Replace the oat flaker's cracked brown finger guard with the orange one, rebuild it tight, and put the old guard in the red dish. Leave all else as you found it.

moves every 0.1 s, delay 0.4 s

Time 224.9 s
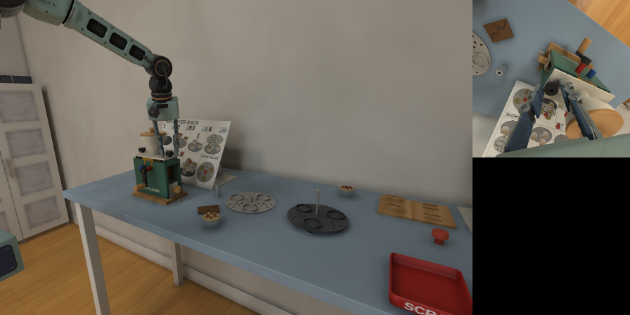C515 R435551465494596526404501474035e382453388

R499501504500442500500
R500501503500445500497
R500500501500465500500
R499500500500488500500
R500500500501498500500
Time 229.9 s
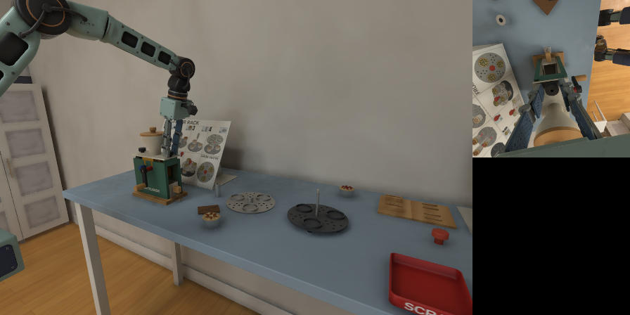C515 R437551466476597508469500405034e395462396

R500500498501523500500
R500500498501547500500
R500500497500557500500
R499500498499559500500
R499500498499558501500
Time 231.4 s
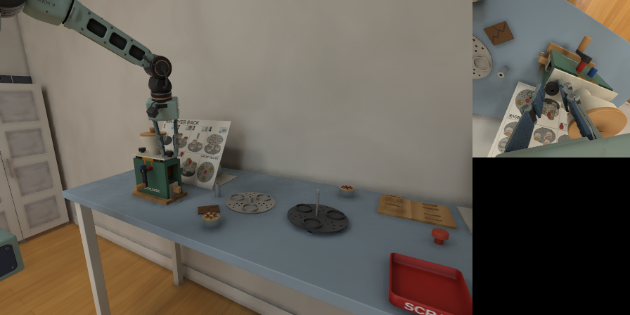C515 R436551465496597525402501482035e381452388

R501500503500441500500
R500501503500441500500
R499501503500445500494
R499501502500467500500
R500500500500491500487
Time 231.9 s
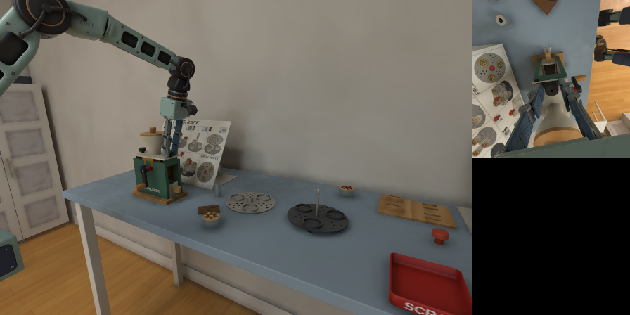C515 R437551466476597508468500405034e395462396

R500500499500522500500
R500500498500547500500
R500499497501558500500
R499499498500558500500
R499499498499559500500
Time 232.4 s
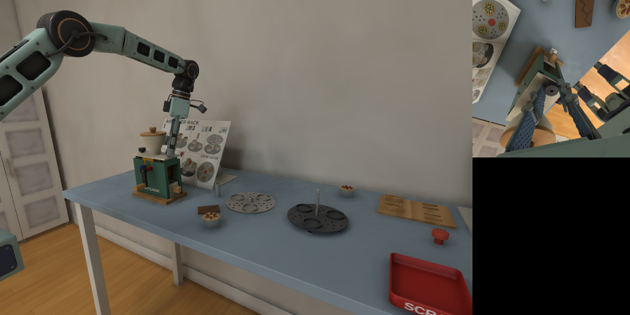C515 R437552467475597493526499404026e402471403

R499499498499559500490
R498499499499559501500
R498499500500554501505
R499499500500533501500
R500499500500508501510
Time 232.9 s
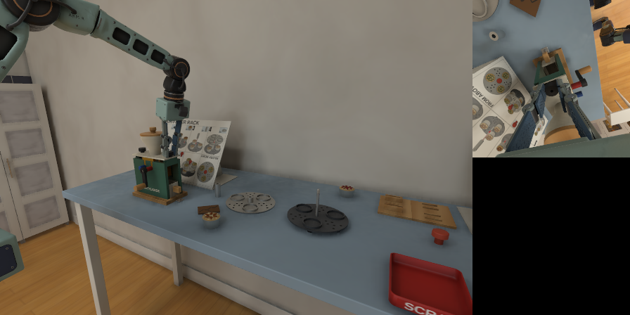C515 R436552465483597519427501432025e392458393

R502499501500478501509e510506507
R503501501499453501500
R503501502500443500500
R502501502500442500500
R501500501500442500500
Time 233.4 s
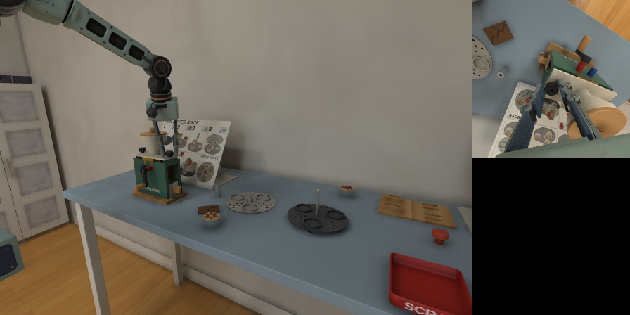C515 R435551465496597526402501482035e381452388

R501501502500442500500
R500501503500442500500
R499500503500446500497
R499500502500465500500
R500500501500487500500
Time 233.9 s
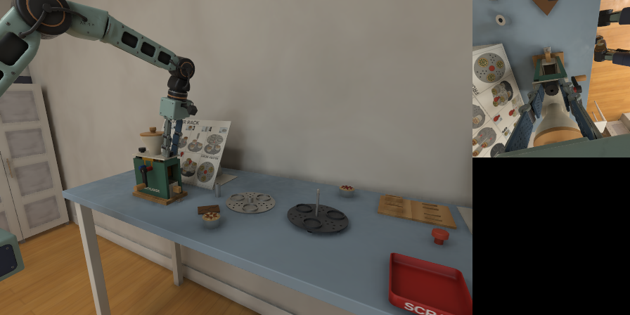C515 R437551466476597508469500405034e395462396

hold
hold
hold
hold
hold
